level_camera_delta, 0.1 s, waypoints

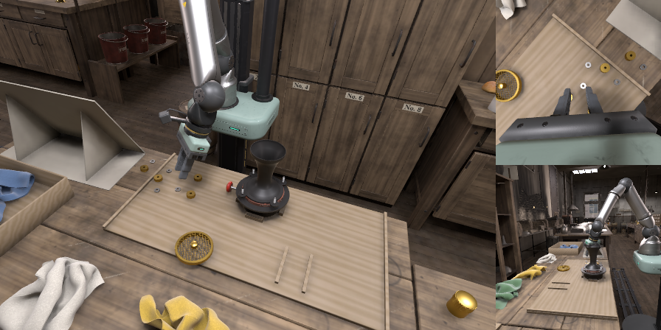R -150 523 617, -34 92 -18, -43 1 90, 28. Camera 610, 4 62 78, 100 -6 0

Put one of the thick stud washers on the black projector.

R480530503500497504499
